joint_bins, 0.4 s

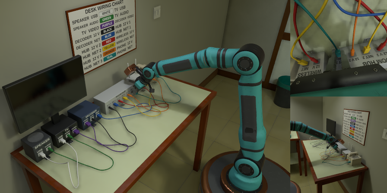R joints 38 8 108 -3 32 5, 657 -475 53, 40 -35 -85, 66 75 0, 15. Base. Camera 723 928 915, -8 -84 -54, -100 9 0

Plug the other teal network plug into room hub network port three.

128 131 124 128 129 128 0 128 128 128
